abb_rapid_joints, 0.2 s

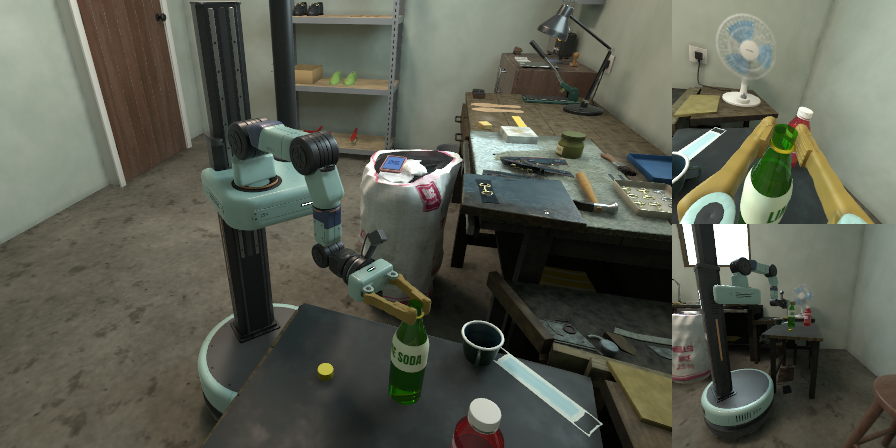R joints -11 76 102 0 -87 0, 534 88 709, 98 18 -1, 18 -98 0, 21. Torso joints 527. Camera 918 -297 1167, -75 45 -49, 51 86 0
MoveAbsJ [-10.6,75.8,101.7,0.3,-87.1,0.1], vmax, fine, tool0;
g_MoveTo 21.4;
Set_torso [527.3];

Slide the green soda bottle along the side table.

MoveAbsJ [-11.2,74.3,106.7,-0.1,-91.2,0.1], vmax, fine, tool0;
g_MoveTo 11.6;
